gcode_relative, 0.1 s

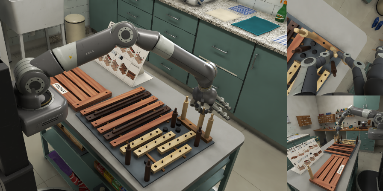R 766 -341 172, 31 6 -95, 49 -87 10, 6, tips 0 -16 175, 30 122 160, 0 13 177, -30 122 159. Base. Camera -329 -988 1131, 57 57 -59, 74 -67 8

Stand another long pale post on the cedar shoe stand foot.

G91 G1 X0.1 Y0.0 Z3.8 A0.0 B0.0 C0.0 S0.0
M100 (thumb) 0.0 1.6 -0.9
M100 (index) 0.0 -2.7 1.9
M100 (middle) 0.0 -2.4 -1.5
M100 (ring) 0.0 -2.5 1.7
